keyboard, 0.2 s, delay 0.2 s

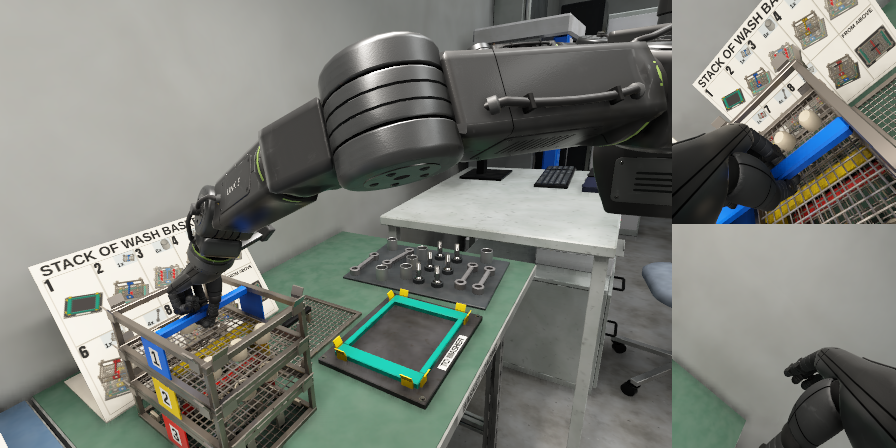R 223 72 1088, -30 93 22, -75 -37 55, 81, tips 13 -10 103, 18 89 104, 3 90 105, -11 90 102, -24 88 86. L -226 317 524, 4 99 -10, 87 -9 -49, 0, tips 13 -38 103, 19 -42 104, 5 -37 101, -8 -35 53, -18 -33 48. Base. Camera 502, -2 31 95, 100 8 0

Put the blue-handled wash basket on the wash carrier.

R> a1 L> d3 r30 w2 e2 thumb 0 1 1 ring 0 0 -1 little -1 0 -1
